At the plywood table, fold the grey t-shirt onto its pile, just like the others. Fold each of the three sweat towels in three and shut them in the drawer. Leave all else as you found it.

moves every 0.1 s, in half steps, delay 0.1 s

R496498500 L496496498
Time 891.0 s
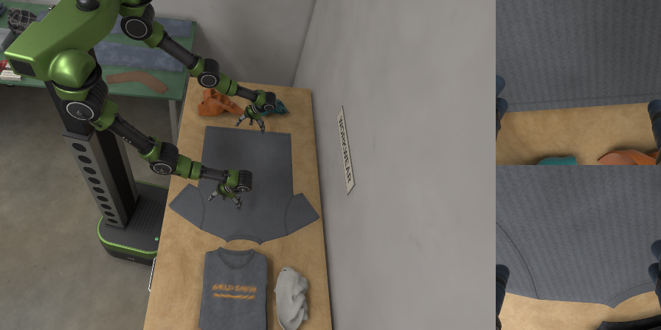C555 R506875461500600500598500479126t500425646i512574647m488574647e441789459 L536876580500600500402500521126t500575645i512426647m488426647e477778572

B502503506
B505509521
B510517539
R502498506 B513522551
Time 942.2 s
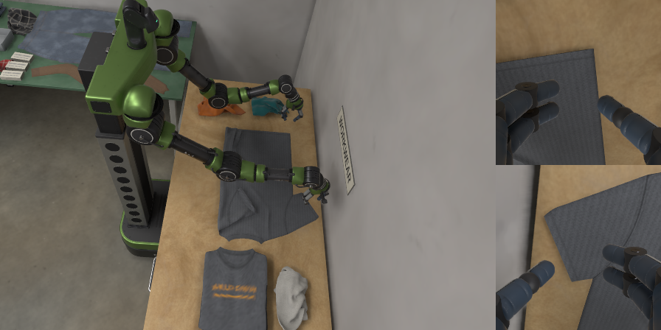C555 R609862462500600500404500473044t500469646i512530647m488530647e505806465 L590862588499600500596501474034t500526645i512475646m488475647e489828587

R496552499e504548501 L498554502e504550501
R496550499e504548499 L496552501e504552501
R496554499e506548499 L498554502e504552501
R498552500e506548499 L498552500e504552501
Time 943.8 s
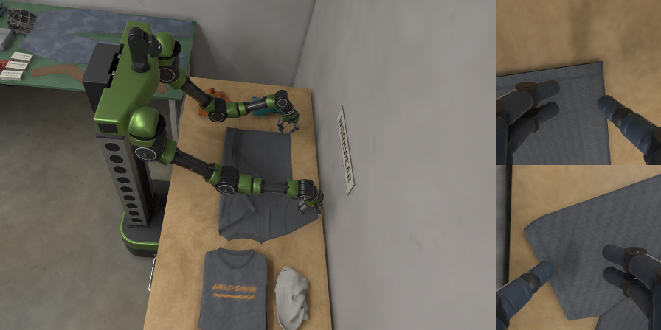C555 R609886463500600500404500473044t500469646i512530647m488530647e505832465 L590886588499600500596500474034t500526645i512475646m488475647e489853587

R500522498 L496524497
R500526498 L496526497
R500526498 L494528497
R502528498 L496526497
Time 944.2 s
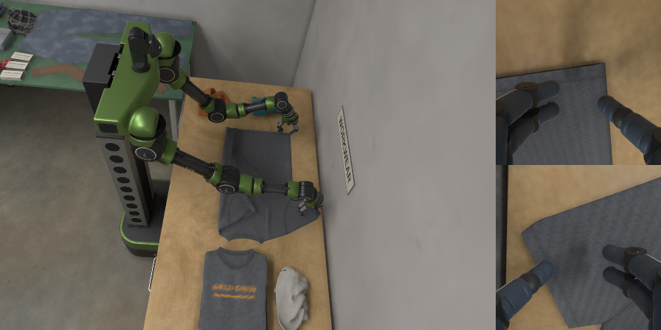C555 R609890462500600500404500473044t500469646i512530647m488530647e506831465 L589890588499600500596501474034t500526645i512475646m488475647e488854587

R500526498 L496526497500500498500
R500522498500502500500 L496524497
R500520498 L496520497
L496512499
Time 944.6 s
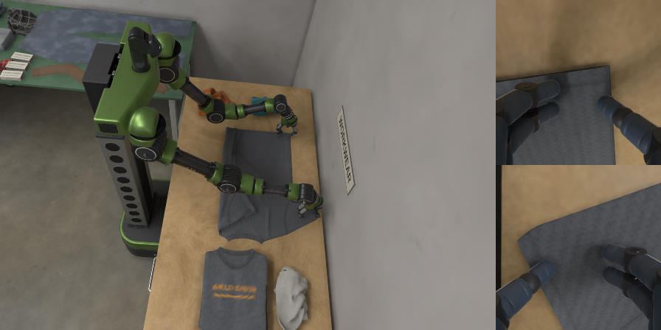C555 R610895462500600500404500473044t500469646i512530647m488530647e507829465 L589895587500600500596500474034t500526645i512475646m488475647e487855587

hold
hold
L498502500m500499500
Li500500501
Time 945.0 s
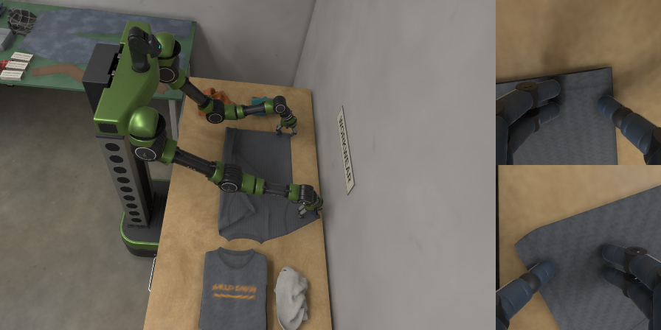C555 R611896462500600500404500473044t500469645i512530647m488530647e508827465 L589896587500600500596500474034t500526645i512475646m488476646e487856587

hold
R494502499t500505500i500495500m500495500 Lt500496500i500504500m500504500
R492502499 L494502501i500505500
R490504499t500505500i500495500m500495500 Lt500496500m500504500
R488502498t500505500i500495500m500495500 L492502501t500496500i500504500m500504500
R488502498t500505500i500495500m500495500 L492502501t500496500i500504500m500504500
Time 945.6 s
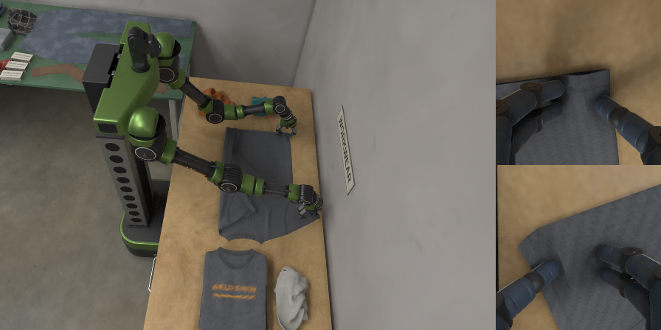C555 R610896462500600500404500473036t500473645i512526647m488526647e508827465 L588896587500600500596500474027t500523645i512479646m488479646e486856587

R488502498t500505500i500495500m500495500 L492502503t500496500i500504500m500504500
R488502498t500505500i500495500m500495500 L492502503t500496500i500504500m500504500
R488502498t500505500i500495500m500495500 L492502503t500496500i500504500m500504500
R488502498t500505500i500495500m500495500 L492502503t500496500m500504500
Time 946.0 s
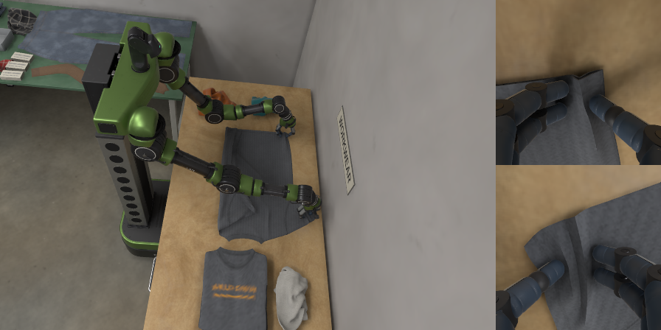C555 R609896461500600500404500473025t500479645i512521646m488521646e506830465 L587896588500600500596500474018t500518645i512483646m488483646e485857587

R488502498t500505500i500495500m500495500 L492502503t500496501i500503501m500504501
R488502498t500505500i500495500m500495500 L492502503t500496501i500503501m500504501
R488502498t500505500i500495500m500495500 L490502503t500495500i500504500m500504500
R488502498t500505500i500495500m500495500 Lt500494500i500505500m500505500
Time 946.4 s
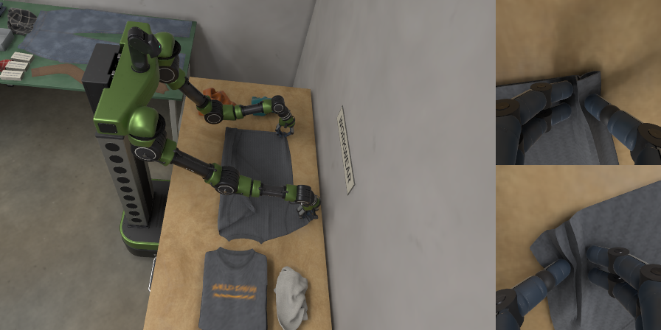C555 R608896461500600500404500473014t500485645i512516646m488515646e505832465 L586896588500600500596500474010t500514646i512487646m488487647e484857587

R490502499500500500500t500505500i500495500m500495500 Lt500494499i500505500m500505500
R490502499t500505500i500495500m500495500 Lt500494499m500505500
Rt500505500i500495500m500495500 Lt500494499i500505500m500506499
Rt500505500i500495500m500495500 Lt500494500i500505500m500506500
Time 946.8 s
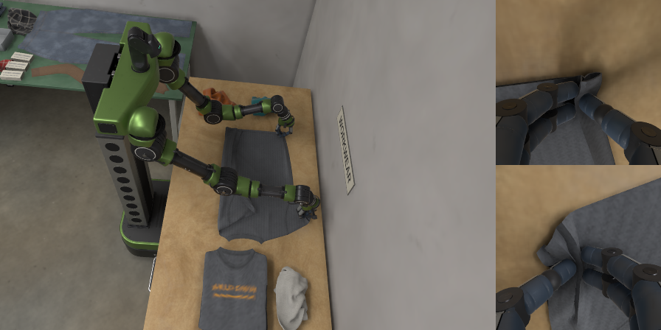C555 R607896461500600500404500473004t500490646i512511647m488510647e503834465 L586896588500600500596500474000t500509646i512492646m488492647e484858587

Rt500506500i500494500m500494500 Lt500499500i500505500m500506500
R496504499t500501499i500494499m500494499 Li500506499m500501499
Ri500493499m500493499 Lt500492497i500505498m500506497
Rt500508496i500494497m500494497 Lt500481491i500512494m500514493
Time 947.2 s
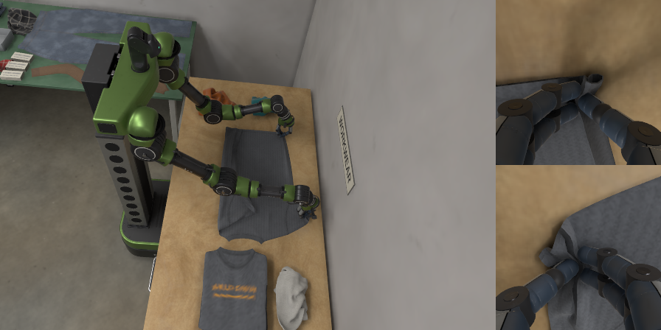C555 R606896461500600500404500473000t500491647i512507648m488507648e503835465 L585896588500600500596500474000t500509647i512495647m488494648e484858587

Rt500519491i500487493m500487493 Lt500472484i500519489m500521489
Rt500528485i500480489m500480489 Lt500470481i500522487m500524487
Rt500530481i500477487m500477487
Rt500529482
hold
Ri500478488
R494500499 L496502499
R492496499 L496500499
